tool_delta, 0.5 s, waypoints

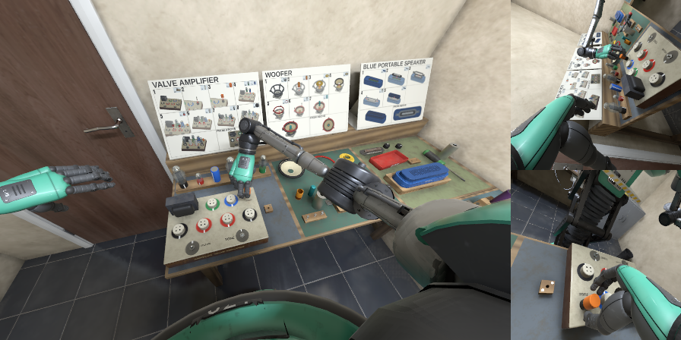R -26 505 372, -1 100 0, -26 0 -97, 37, tips 15 21 124, 24 73 125, 6 73 126, -10 40 66, -21 39 59. L -426 363 246, -6 85 52, -83 24 -50, 96, tips 15 12 123, 21 -106 124, 4 -106 125, -13 -107 122, -28 -104 102. Base. Head -14 46. Camera 604, 0 73 68, 100 -1 0

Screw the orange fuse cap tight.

R500499500500500500484t500508500i500493500m501491499r500500499l501499500 L500500500 E500499
